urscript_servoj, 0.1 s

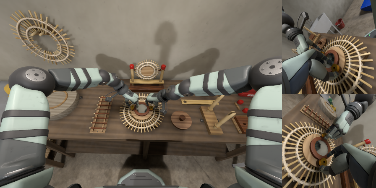R joints 122 22 33 107 7 -1 -64, 498 -61 90, 0 0 -100, 55 83 0, 20, tips 12 16 104, 12 62 105, 6 36 61, -9 34 55. L joints 110 19 44 83 15 -43 -109, 500 49 89, -1 0 -100, 25 97 0, 21, tips 13 -16 105, 13 -63 105, 5 -36 62, -9 -34 56. Torso joints 771. Base. Head 0 50. Camera 134 0 649, 63 0 -77, 0 -100 0
servoj([2.1212, 0.3854, 0.5761, 1.8731, 0.1214, -0.0173, -1.1140]) # right
rq_move(190) # right
set_thumb([0.012, 0.016, 0.104]) # right
set_index([0.012, 0.062, 0.105]) # right
set_middle([0.006, 0.036, 0.061]) # right
set_ring([-0.009, 0.034, 0.055]) # right
servoj([1.9273, 0.3391, 0.7601, 1.4563, 0.2545, -0.7459, -1.9069]) # left
rq_move(188) # left
set_thumb([0.013, -0.016, 0.105]) # left
set_index([0.013, -0.063, 0.105]) # left
set_middle([0.005, -0.036, 0.062]) # left
set_ring([-0.009, -0.034, 0.056]) # left
set_torso([0.771])
set_base([0.000, 0.000, 0.0000])
set_head([-0.0007, 0.8788])

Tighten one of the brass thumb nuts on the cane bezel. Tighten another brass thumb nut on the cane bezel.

servoj([2.2139, 0.4227, 0.5725, 1.9207, 0.1520, -0.0562, -1.0813]) # right
rq_move(178) # right
set_thumb([0.012, 0.014, 0.104]) # right
set_index([0.013, 0.064, 0.105]) # right
set_middle([0.006, 0.037, 0.061]) # right
servoj([2.0102, 0.4044, 0.7739, 1.5439, 0.2816, -0.7209, -1.8391]) # left
rq_move(179) # left
set_thumb([0.013, -0.015, 0.105]) # left
set_index([0.013, -0.065, 0.105]) # left
set_middle([0.005, -0.036, 0.061]) # left
set_ring([-0.009, -0.034, 0.055]) # left
set_base([0.000, 0.000, -0.0004])
